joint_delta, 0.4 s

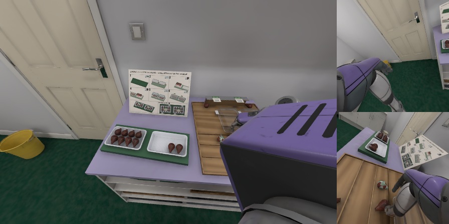R joints -19 47 54 87 92 -76 -67, 242 -566 876, -1 -1 -100, 88 47 -1, 26, tips 15 18 124, 15 75 125, 7 43 74, -10 40 66. L joints 24 68 50 114 78 -109 7, 349 471 1181, 0 0 -100, -100 0 0, 96, tips 15 12 123, 21 -106 124, 4 -106 125, -13 -107 122. Torso joints 465. Base. Head -34 42. Camera 139 -47 1359, 61 -42 -68, -56 -83 0

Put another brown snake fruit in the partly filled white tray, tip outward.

R537490442448488532454503t500498500i500502500m500500500r500500500 E501500
